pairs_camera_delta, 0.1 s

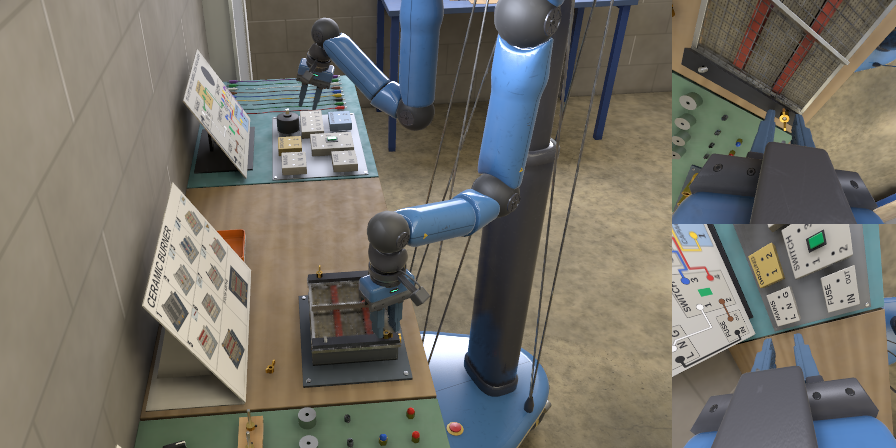R -79 -347 1937, -23 71 67, 97 24 7, 29. L 97 199 1323, 2 83 56, 89 -27 37, 26. Base. Camera 1841, -2 -83 -56

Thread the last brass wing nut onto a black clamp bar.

R: position x=+0 y=+0 z=+0 | L: position x=-22 y=-20 z=-13 rotation rx=-0.2 ry=-7.5 rz=-5.0 grip=+4 | base forward=+0 left=+0 turn_left=+0.0
